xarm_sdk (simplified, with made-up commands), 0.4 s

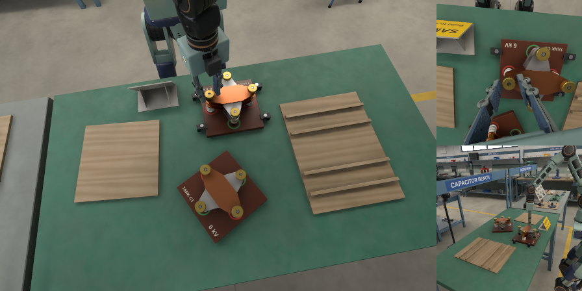R 431 50 115, 0 0 -100, -33 94 0, 37. Base. Camera 766 32 602, -33 3 -94, 17 98 -3
arm.set_servo_cartesian([431.5, 50.3, 114.7, -179.9, 0.2, -160.8])
arm.set_gripper_position(229)
base.move(0.0, 0.0, 0.0)

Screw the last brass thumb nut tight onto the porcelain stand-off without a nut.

arm.set_gripper_position(1)
base.move(0.1, 0.2, 0.0)
